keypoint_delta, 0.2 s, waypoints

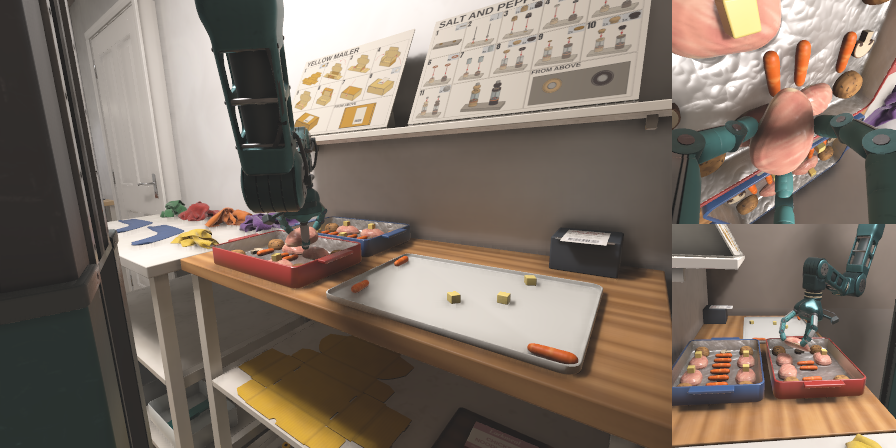R -93 192 870, -7 78 62, -15 -63 77, 59, tips 0 -35 153, 33 19 153, -35 20 152. Base. Camera 270, -1 19 98, 100 5 0

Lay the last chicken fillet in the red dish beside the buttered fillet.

R471492521497497494433531444t500504499i495498499m505496499 B501500500
